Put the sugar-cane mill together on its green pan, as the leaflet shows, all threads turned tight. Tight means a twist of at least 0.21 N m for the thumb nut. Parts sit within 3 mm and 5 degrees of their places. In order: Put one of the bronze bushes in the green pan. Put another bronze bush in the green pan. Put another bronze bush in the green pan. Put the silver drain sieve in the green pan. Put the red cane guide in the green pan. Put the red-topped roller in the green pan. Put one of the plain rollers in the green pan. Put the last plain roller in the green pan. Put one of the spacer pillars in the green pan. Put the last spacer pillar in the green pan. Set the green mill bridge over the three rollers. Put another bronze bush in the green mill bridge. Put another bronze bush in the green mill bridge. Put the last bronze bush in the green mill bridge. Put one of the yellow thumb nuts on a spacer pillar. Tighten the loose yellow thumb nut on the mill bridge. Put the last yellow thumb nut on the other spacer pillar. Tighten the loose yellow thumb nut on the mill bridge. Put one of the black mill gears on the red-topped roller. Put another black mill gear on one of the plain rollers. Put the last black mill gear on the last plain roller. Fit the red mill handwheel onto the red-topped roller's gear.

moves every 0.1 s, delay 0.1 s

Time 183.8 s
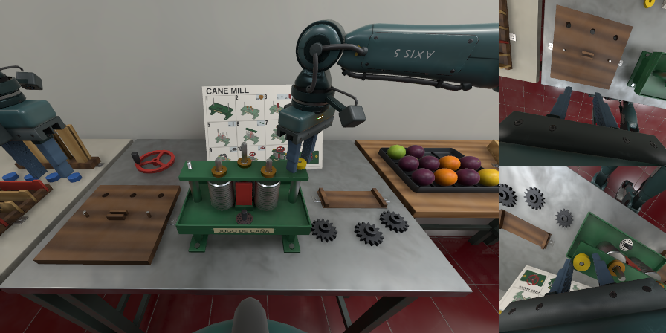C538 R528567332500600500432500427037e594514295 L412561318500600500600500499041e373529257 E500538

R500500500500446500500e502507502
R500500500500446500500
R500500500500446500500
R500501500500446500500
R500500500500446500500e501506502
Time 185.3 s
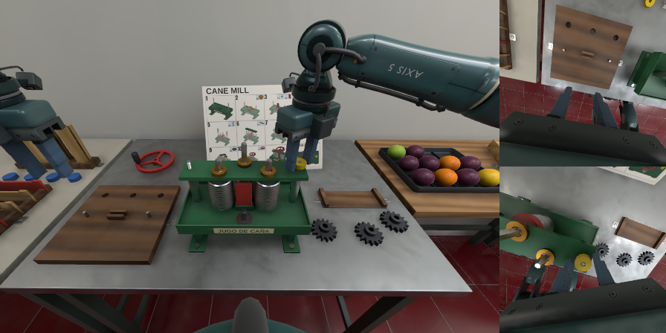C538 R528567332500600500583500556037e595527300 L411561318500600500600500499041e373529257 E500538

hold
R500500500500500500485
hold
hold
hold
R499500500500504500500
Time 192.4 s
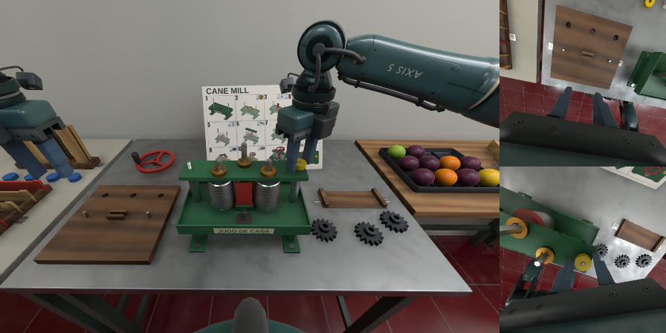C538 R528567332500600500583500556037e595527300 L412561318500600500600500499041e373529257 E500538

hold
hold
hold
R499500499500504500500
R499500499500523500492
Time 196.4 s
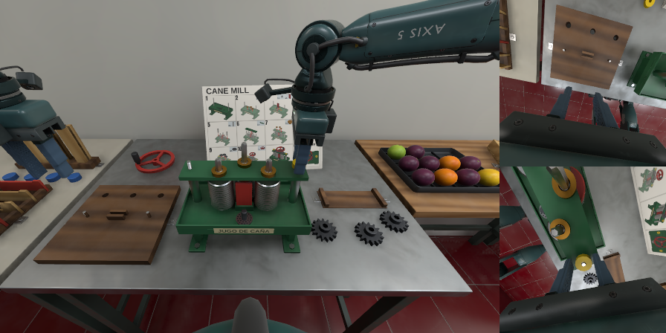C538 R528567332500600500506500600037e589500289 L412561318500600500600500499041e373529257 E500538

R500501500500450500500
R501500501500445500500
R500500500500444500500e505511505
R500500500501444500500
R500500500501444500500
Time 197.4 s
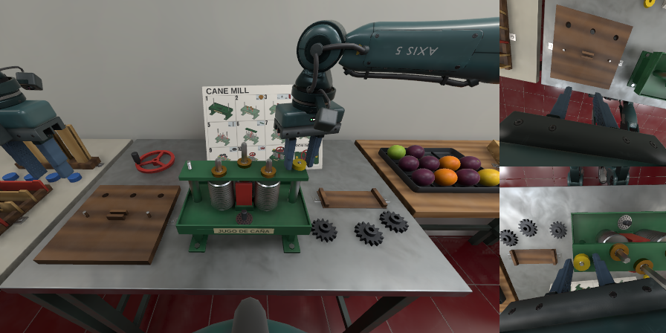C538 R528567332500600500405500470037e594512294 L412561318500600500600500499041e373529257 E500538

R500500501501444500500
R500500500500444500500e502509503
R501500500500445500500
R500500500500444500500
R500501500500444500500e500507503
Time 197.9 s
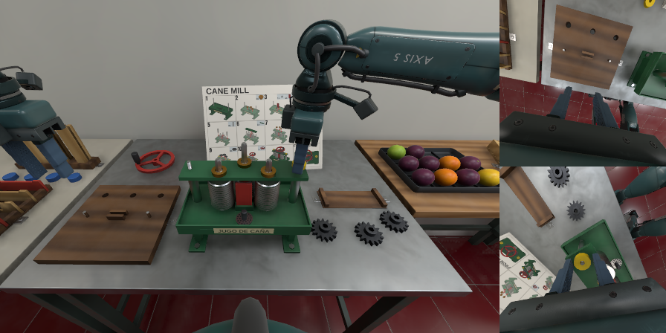C538 R528567332500600500478500402037e595517296 L411561318500600500600500499041e373529257 E500538

R500500500500445499500
R500500500500445500500
R500500500500444500500
R500500500500444500500
R500500500500444500500e501505501
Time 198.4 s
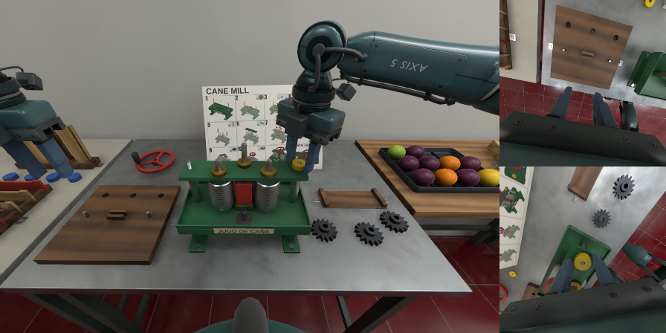C538 R528567332500600500580500440037e595523298 L412561318500600500600500499041e373529257 E500538

R500500500500444500500
R500500500501444500500
R500500500500444499500
R500500500500445499500
R499500500500457500500e501502500
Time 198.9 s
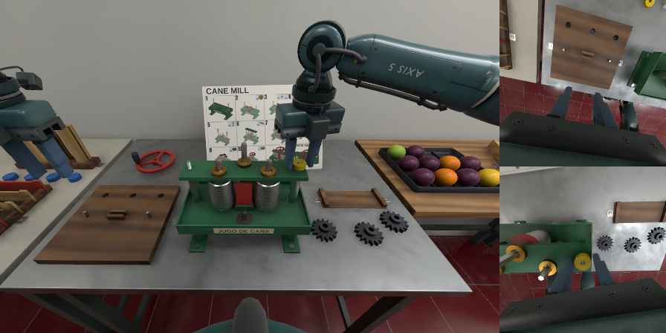C538 R528567332500600500592500539037e595527300 L411561318500600500600500499041e373529257 E500538

R500500500500479500500
hold
hold
R500500500500500500485
hold
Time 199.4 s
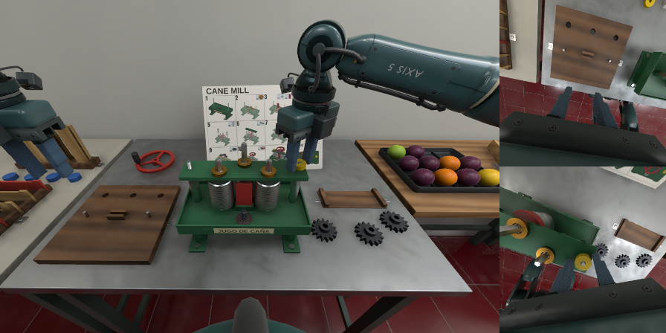C538 R528567332500600500583500556034e595526299 L411561318500600500600500499041e373529257 E500538

hold
hold
R499500500500504500500
R499500500500523500492
R499500500500544500500
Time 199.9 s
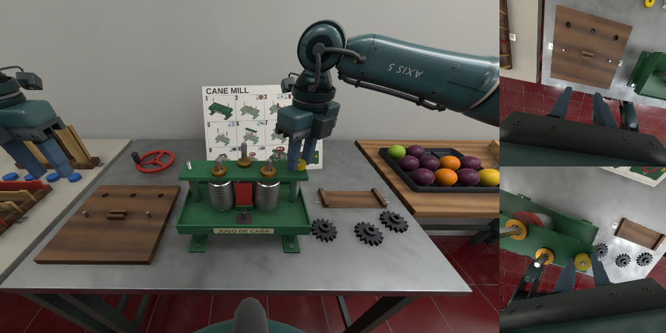C538 R528567332500600500590500544029e594526299 L411561318500600500600500499041e373529257 E500538

R499500499500554501500
R499500499500556501500
R499500499500556501500e500491497
R499500499500556501500
R499500499500556501500
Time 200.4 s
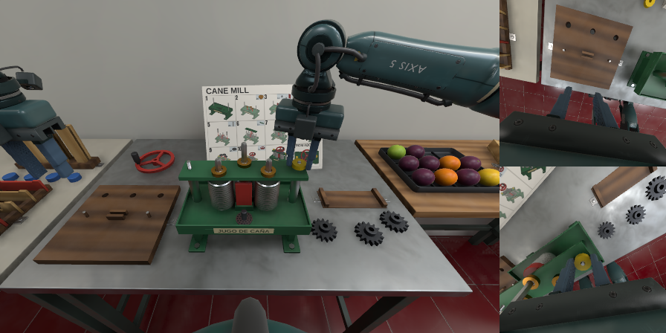C538 R528567332500600500584500445029e595522298 L411561318500600500600500499041e373529257 E500538

R499500499500556501500
R499500499500556501500e500491497
R499500500500556501500
R499500500500556501500
R499500500500556501500
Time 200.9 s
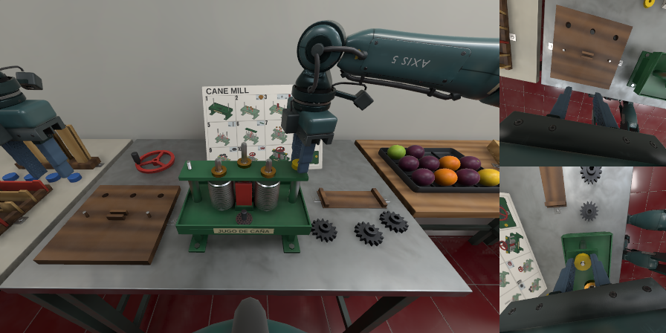C538 R528567332500600500505500400029e594519297 L411561318500600500600500499041e373529257 E500538

R499500500500556500500e499489496
R499500500500556500500
R499500500500556500500
R499500500500556500500
R499500500500556500500e498489495
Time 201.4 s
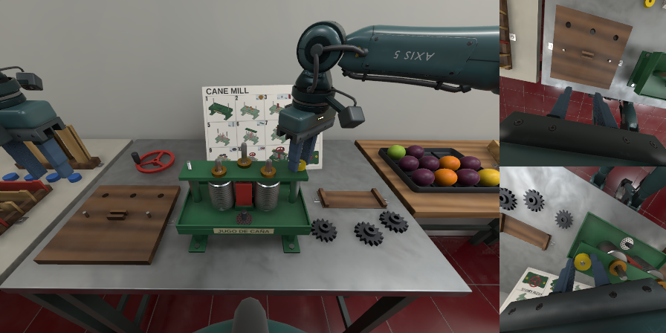C538 R528567332500600500416500446029e594515295 L411561318500600500600500499041e373529257 E500538

R499500500500555500500
R499500500500555500500
R499500500500556500500
R499500500500556500500
R499500500500556500500e496486494
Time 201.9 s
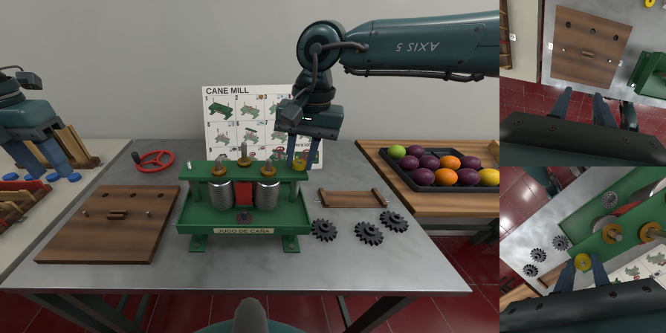C538 R528567332500600500416500554029e592508293 L411561318500600500600500499041e373529257 E500538

R499500500500556500500
R499500499500556500500
R499500499500556500500
R499500499500552500500
R499500499500532500500
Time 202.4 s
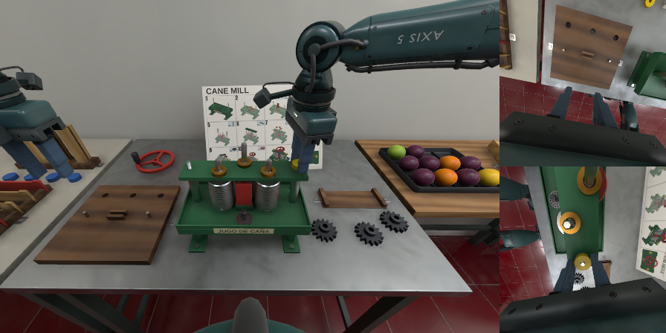C538 R528567332500600500503500600029e590501290 L411561318500600500600500499041e373529257 E500538

R499500499500512500500
hold
hold
R499500499500499500510
R499500499500499500508
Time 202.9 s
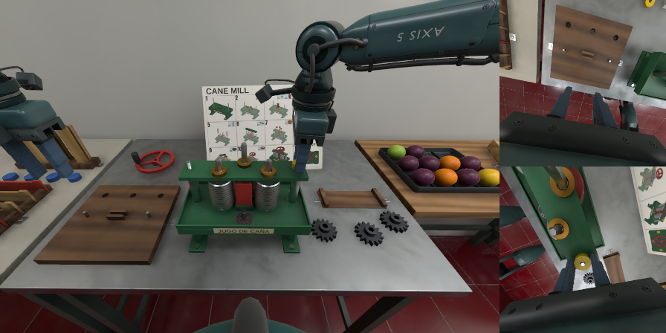C538 R528567332500600500514500599030e589501289 L411561318500600500600500499041e373529257 E500538

hold
hold
R500500500500496500500
R500499500500477500500
R500499500500456500500e504508503
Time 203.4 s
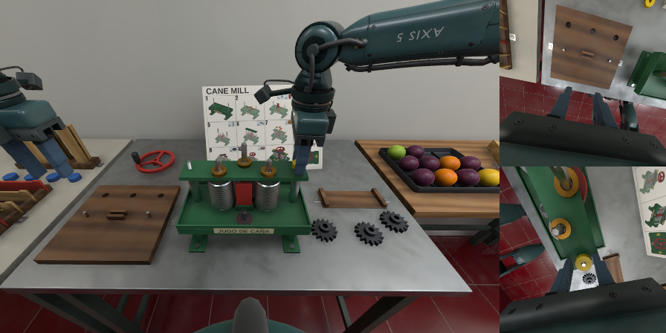C538 R528567332500600500499500600037e590502290 L412561318500600500600500499041e373529257 E500538

R501500501500447500500
R500501500500445500500
R500500500501445500500
R500500500500445500500
R500500500500445500500e503509504
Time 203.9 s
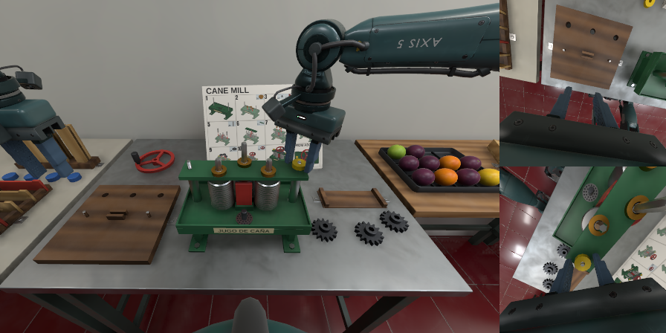C538 R528567332500600500420500560037e592507292 L412561318500600500600500499041e373529257 E500538

R500500501500445500500
R500500500500445500500
R500501500500445500500
R500500500500445500500
R500500500501445500500e502507503
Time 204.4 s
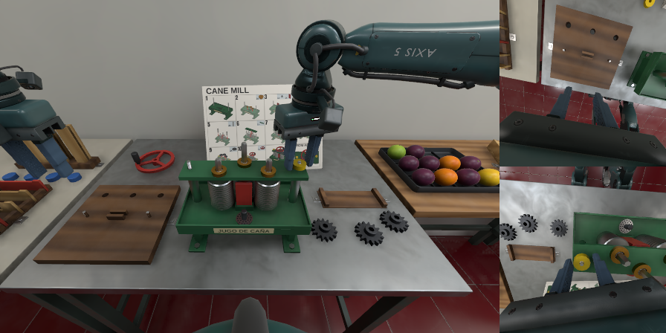C538 R528567332500600500408500462037e594513295 L412561318500600500600500499041e373529257 E500538

R500500500500445500500
R500500500500445500500
R500501500500445500500
R500500500500444500500
R500500500500444500500e500505502
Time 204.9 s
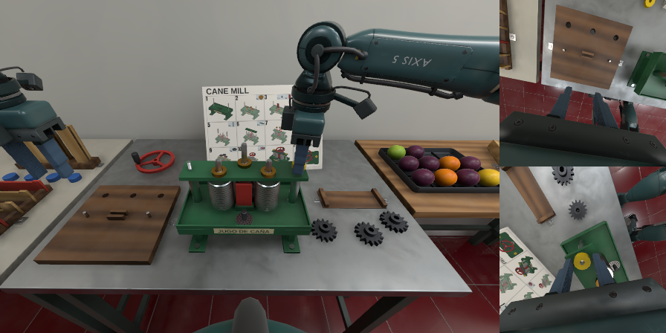C538 R528567332500600500496500400037e595519297 L411561318500600500600500499041e373529257 E500538

R500500500500445500500
R500500500501445500500
R500500500501445500500
R501500500500445499500
R500500500500445499500
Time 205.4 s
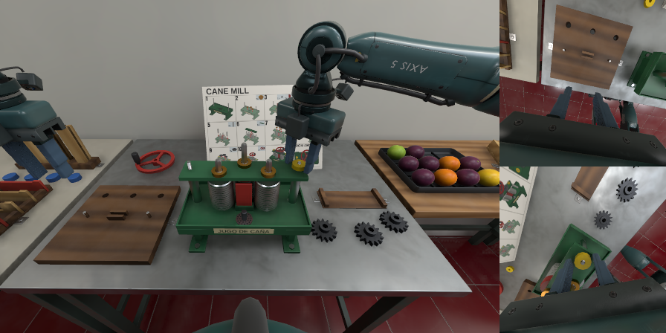C538 R528567332500600500584500445037e595523298 L411561318500600500600500499041e373529257 E500538

R500500500500445500500e499505502
R500500500500449500500
R500500500500468500500
R500500500500488500500
R500500500
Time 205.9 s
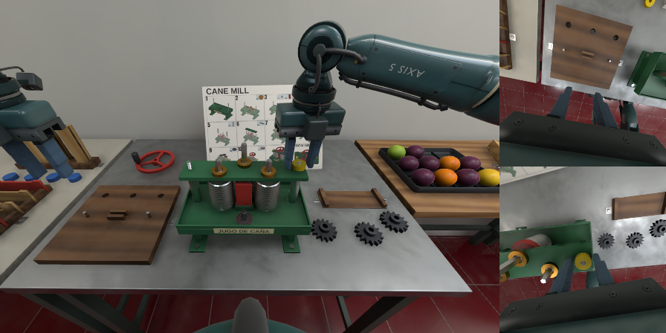C538 R528567332499600500599500513037e595526299 L411561318500600500600500499041e373529257 E500538

hold
R500500500500500500478
hold
hold
hold
R499500500500504500500
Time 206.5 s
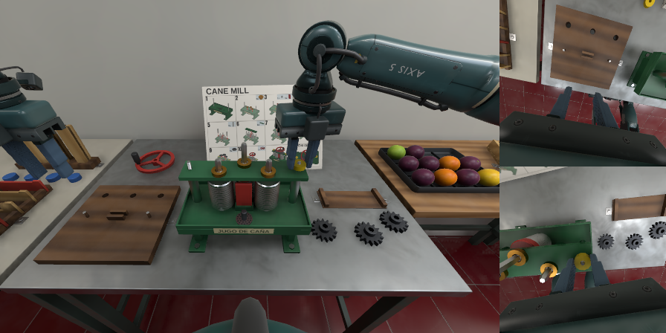C538 R528567332500600500599500513028e595526299 L411561318500600500600500499041e373529257 E500538

R499500500500523500500
R499500500500543500500
R499500500500552500500e500491497
R499500500500554500500
R499500500500554500500
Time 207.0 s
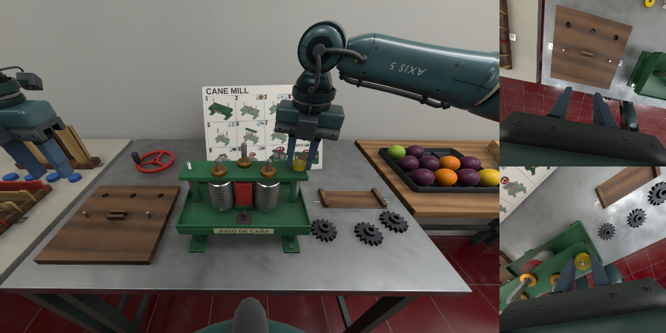C538 R528567332500600500588500452028e595522298 L411561318500600500600500499041e373529257 E500538

R499500500500554501500
R499500500500554501500e500491497
R499500500500554501500
R499500500500554500500
R499500500500554500500
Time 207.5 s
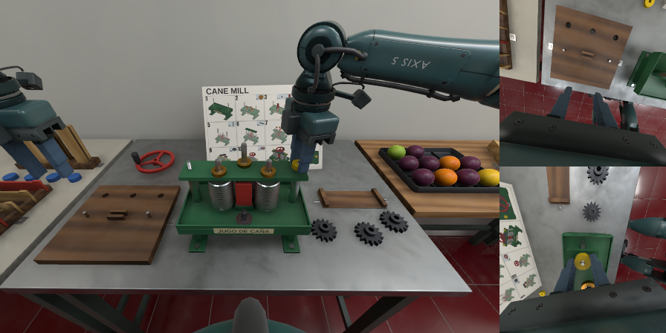C538 R528567332500600500505500400027e594519297 L411561318500600500600500499041e373529257 E500538

R499500500500554501500e500491496
R499500500500554501500
R499500499500554501500
R499500499500554500500
R499500499499554501500e497489496
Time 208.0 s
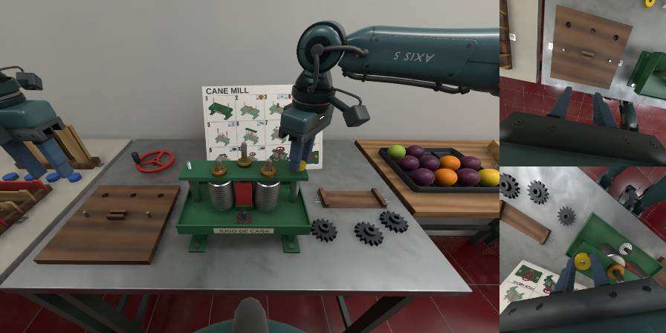C538 R528567332500600501418501443027e594514295 L411561318500600500600500499041e373529257 E500538

R499500499499554501500
R499500499500554500500
R499500499500554500500
R499500499500555501500
R499500500500555501500e496488495
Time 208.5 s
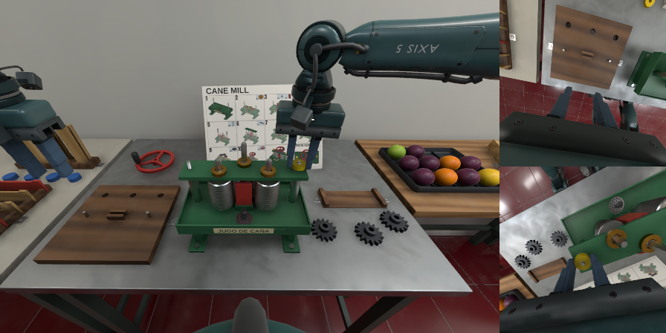C538 R528567332500600500407500538030e593509293 L411561318500600500600500499041e373529257 E500538

R499499500499555500500
R499499500500552501500
R500499500500533501500
hold
hold
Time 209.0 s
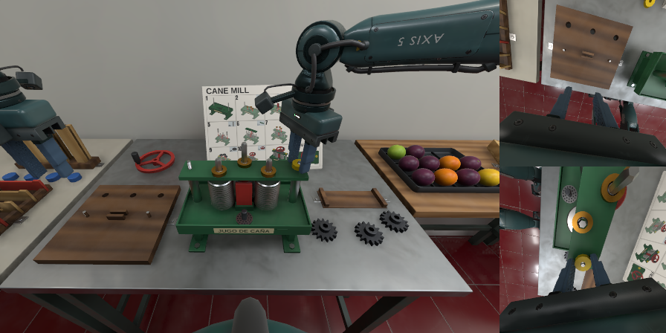C538 R528567332500600500461500592029e591504291 L412561318500600500600500499041e373529257 E500538

hold
R500500500500511500500
R500500500500518500500
R500500500500514500500
hold
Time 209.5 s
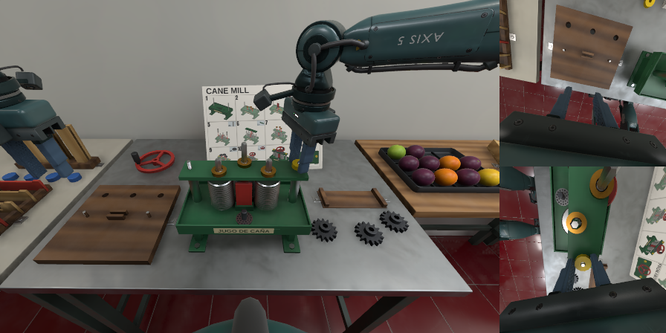C538 R527567332499600500474500597029e591504291 L412561318500600500600500499041e373529257 E500538

hold
hold
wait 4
R500501500500500500510
R500501500500500500508
hold
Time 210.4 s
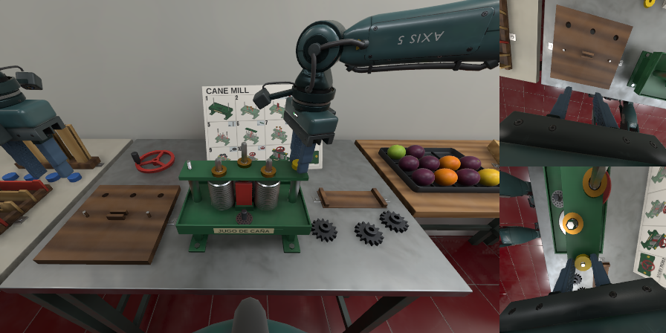C538 R528567332500600500478500598037e591503291 L411561318500600500600500499041e373529257 E500538

hold
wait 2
R500499500500477500500 L506503505500495500500
R500499500500454499500 L513506511500490501500
R501501501500446499500e504509505 L519510516499485501500e510489517
R501501500500445500500 L523511519500482500500
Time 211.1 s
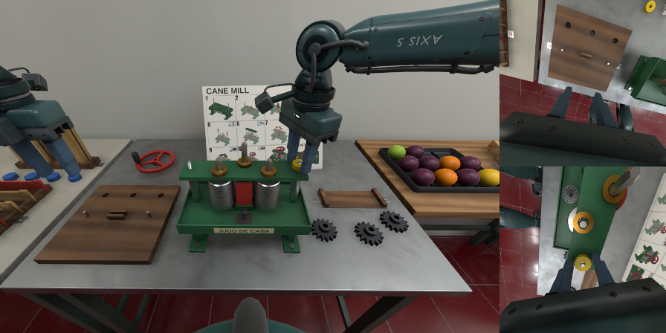C538 R527567332500600500448500585037e591506292 L414562320500600500600500506041e374528259 E500538

R500500500500445500500 L524511520500482500500
R500500500500445500500 L525512521500482500503
R500500500500444500500 L525512521500481500500
R500500500500444500500e502508503 L524512521501481500500
R500500500500445500500 L524512520501481500500
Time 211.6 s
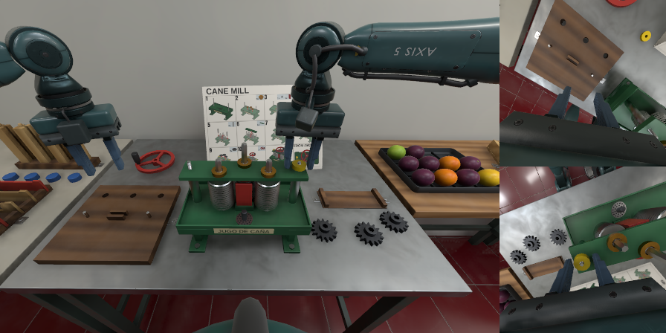C538 R528568332500600500401500488037e593513295 L429569332499600499590501543044e383522274 E500538

R500500500500445500500 L524512520500481500500
R501500500500445500500 L525512521500482500500
R500500500500444500500 L525512521500482500500e521496521
R500500500500444500500 L524512520501481500500e522496520
R500500500500445500500 L524512520501481500500
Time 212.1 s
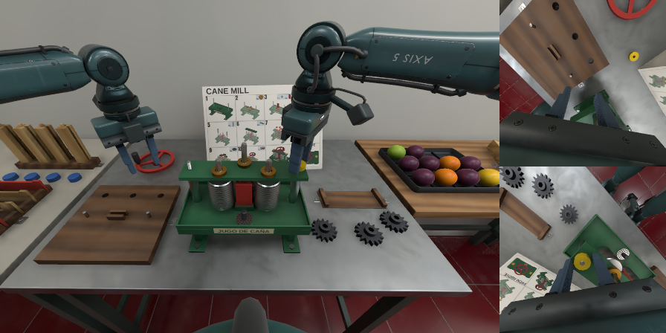C538 R528567332500600500460500408037e594518297 L442576343499600499570501571044e395521287 E500538

R500500500500445500500e501506502 L525512520500482499500
R500499500500448500500 L525511521500482499500
R500493500500468500500 L524512521501481500500
R501486500500488500500 L523512520501482501500
R503481499500496500500 L519509515500486500500
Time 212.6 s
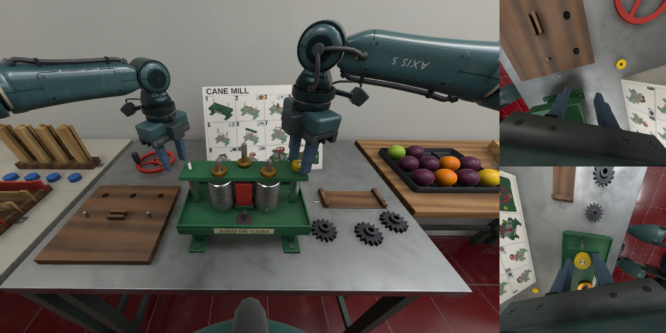C538 R528565332500600500538500408037e594520297 L455583354500600500541500591044e409523298 E500538

R509482498500496500500 L513506511500490500500
R521489495500491500500 L507503507501494500500
R534497492500485500500 L504502503501497500500
R540501491500482500500 L502501501
R540502491500481500500
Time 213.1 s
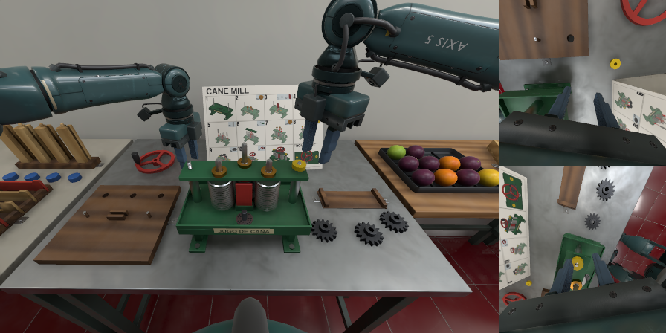C538 R537559330500600500552500414037e601520293 L461585359500600500528500596044e413524300 E500538

R540502492500481500500e528508478
R540502492500482499500e527507476
R540502491500482499500 L500499500
R539502491500481500500
R539502491499481500500
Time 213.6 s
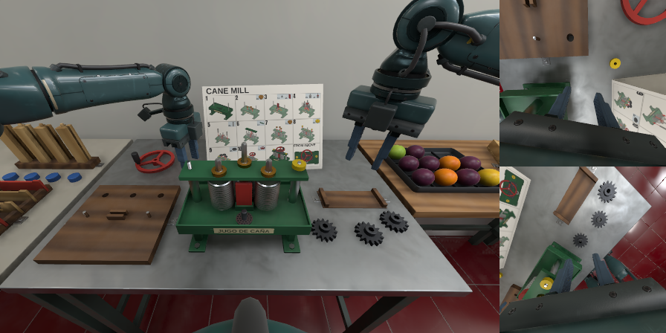C538 R559560325500600501578501437037e617525281 L461585359500600500527500596044e413524300 E500538

R540501491499481499500
R540501492500482499500
R540501492500482500500
R540501491500481500500
R538502492500482499500
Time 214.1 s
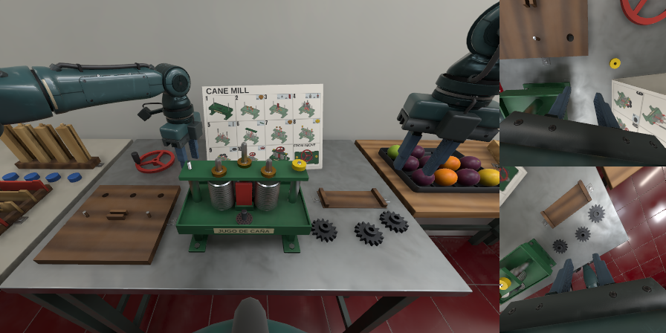C538 R583561320499600500596501471037e629533264 L461585359500600500528500596044e413524300 E500538

R530502494500486499500
R521501496500490500500
R512500497500493500500
R506500498
R503500500
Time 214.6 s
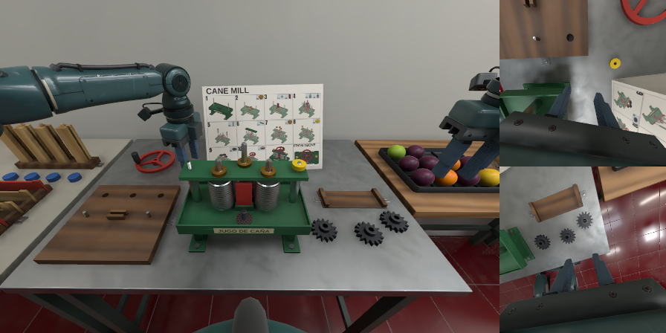C538 R595562318499600500600501492037e632535258 L461585359500600500528500596044e413524300 E500538

R501500500
hold
hold
B501500500
B509504500
B522509499
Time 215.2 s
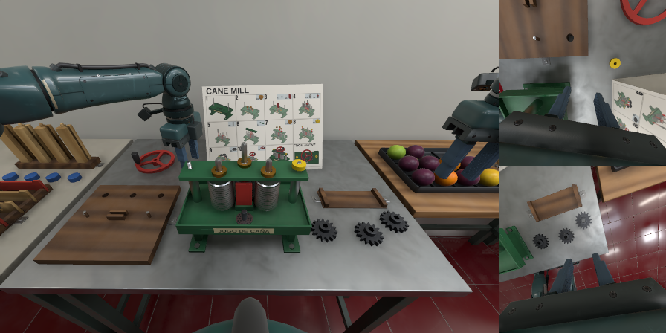C538 R596562317500600500600500492037e632535259 L461585359500600500528500596044e413524301 E500538

B536515498
B544518498
B543518498
B535514498
B521508499
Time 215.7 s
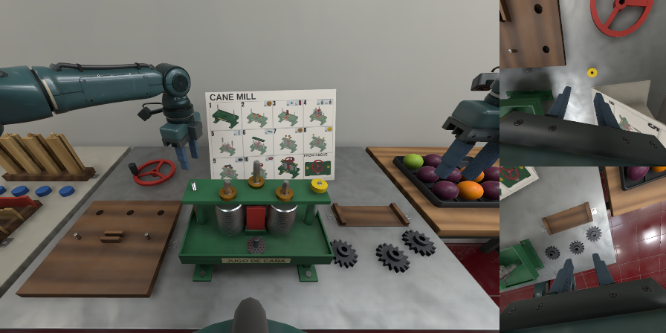C539 R596562317500600500600500492037e632535259 L461585359500600500527500596044e413524302 E500538

L501499499500500500500
hold
hold
R500500501500499500500 L500500500
hold
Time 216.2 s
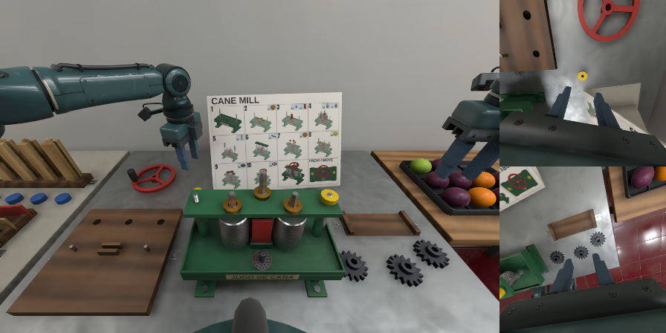C538 R596562317500600500600500492037e632535258 L461585359500600500528500596044e414524301 E500538

hold
hold
hold
L498518500
L496535499500499500500
L497543499
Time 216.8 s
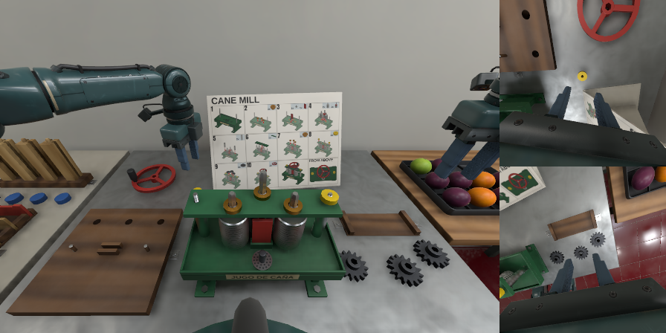C538 R596562318500600500600500493037e632535258 L460590359500600500527500596044e413527301 E500538

L499540500
L500532500e501511502
L500522500
L500513500
L500508500
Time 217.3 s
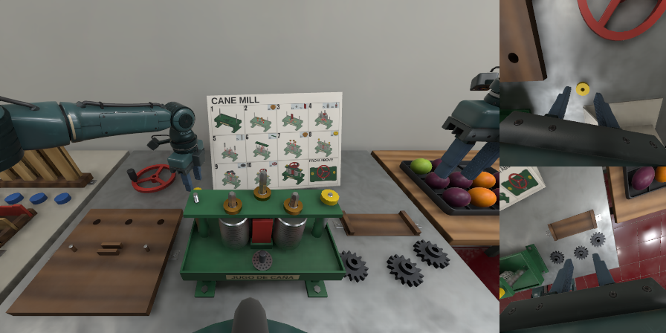C538 R596562318500600500600500493037e632535258 L460607359500600500527500596044e413534303 E500538

hold
hold
hold
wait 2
L501510500
L502519500
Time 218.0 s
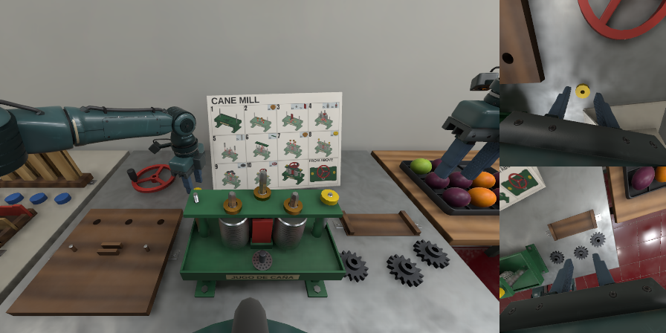C538 R596562318500600500600500493037e632535258 L460609359500600500527500596044e413535303 E500538

L501517500
L500508500
hold
hold
L500500500500500500460
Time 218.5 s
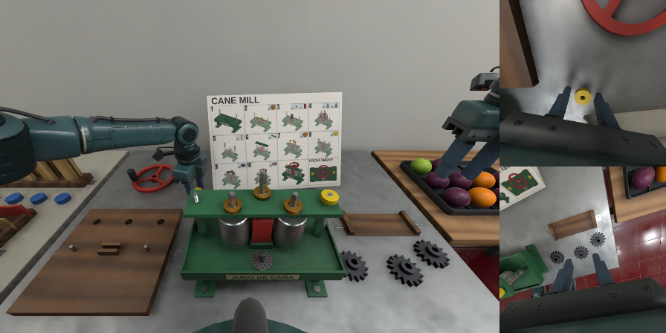C538 R596562318500600500600500493037e632535258 L460615359500600500527500596044e414538303 E500538

L500500500500500500460
L500500500500500500460
hold
hold
hold
